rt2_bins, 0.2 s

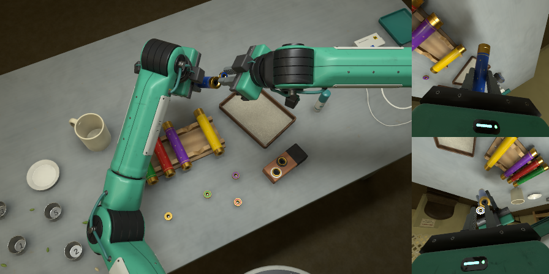R 684 21 261, 56 38 -74, -71 68 -18, 20. L 743 75 176, 20 -41 -89, 76 -51 40, 29. Camera 248 219 965, 39 -13 -91, -31 -95 0

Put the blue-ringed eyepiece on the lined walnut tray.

0 123 115 123 157 158 80 255 113 136 122 150 106 109 255
